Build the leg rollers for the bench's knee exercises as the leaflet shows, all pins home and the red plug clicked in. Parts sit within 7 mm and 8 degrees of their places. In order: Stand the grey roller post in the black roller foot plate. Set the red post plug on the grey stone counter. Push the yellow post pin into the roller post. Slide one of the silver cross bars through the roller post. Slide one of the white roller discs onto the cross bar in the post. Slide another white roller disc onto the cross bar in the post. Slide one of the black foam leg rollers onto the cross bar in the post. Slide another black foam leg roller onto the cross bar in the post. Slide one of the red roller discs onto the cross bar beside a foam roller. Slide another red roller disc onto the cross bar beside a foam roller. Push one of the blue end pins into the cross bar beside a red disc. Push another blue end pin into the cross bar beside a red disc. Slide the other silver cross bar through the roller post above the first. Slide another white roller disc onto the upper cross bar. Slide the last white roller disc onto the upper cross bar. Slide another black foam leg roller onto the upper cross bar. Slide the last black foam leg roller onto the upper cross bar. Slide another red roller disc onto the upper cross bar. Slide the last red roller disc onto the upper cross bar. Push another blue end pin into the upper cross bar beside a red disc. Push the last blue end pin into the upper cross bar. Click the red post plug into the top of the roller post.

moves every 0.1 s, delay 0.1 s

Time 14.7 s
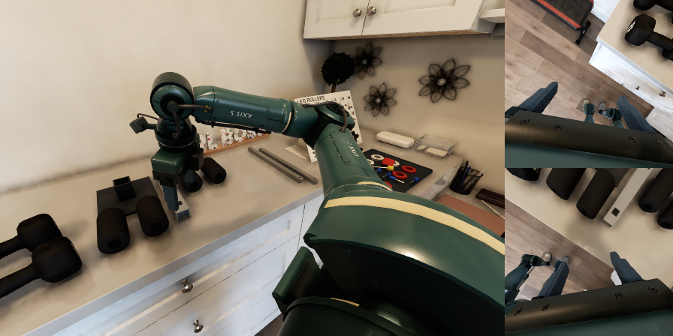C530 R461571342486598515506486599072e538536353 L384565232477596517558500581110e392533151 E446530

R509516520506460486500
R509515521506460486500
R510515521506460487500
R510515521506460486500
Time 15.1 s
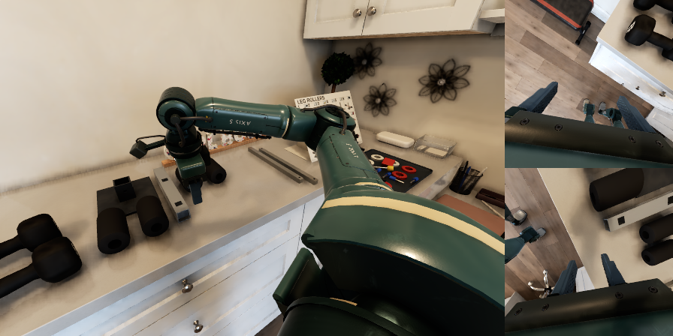C530 R465578352497598520441482579045e540538353 L384565232477596517558500581110e393533151 E446530

R509514521507460486500
R508514520506461487500
R508513518505464488500
R507511516505470490500
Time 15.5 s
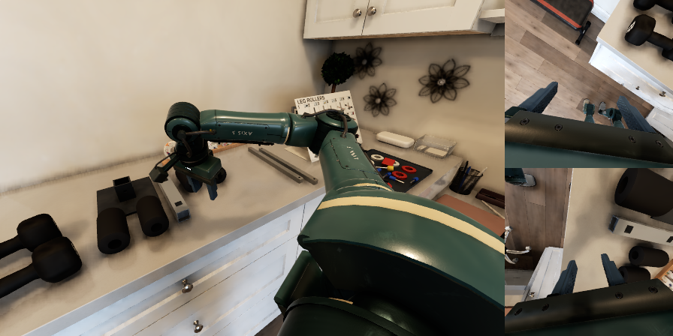C530 R468584359502596528408490539045e542540353 L384565232477596517558500581110e393533151 E446530

R504508512504477492500
R502504507502487496500
hold
R500500500
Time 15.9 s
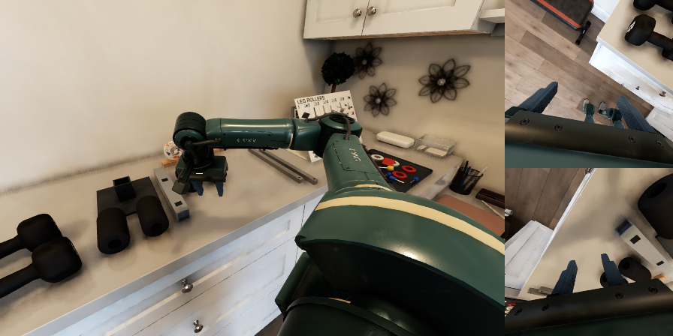C530 R470587365502594534400500505045e544541352 L384565232477596517558500581110e393533151 E446530

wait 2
R500500500
B500499501
B500495505
B499489510
